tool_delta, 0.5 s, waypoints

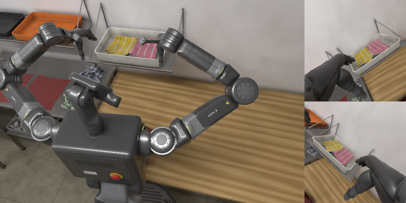R -40 751 872, -18 97 17, -1 -17 98, 96, tips 15 -12 123, 22 106 124, 3 106 126, -12 107 121, -29 104 102. L -373 751 947, 16 98 12, -36 17 -92, 96, tips 15 12 123, 21 -106 124, 4 -107 125, -13 -107 122, -28 -104 102. Base. Camera 1293, -8 78 63, 99 10 0

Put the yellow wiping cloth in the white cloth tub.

done
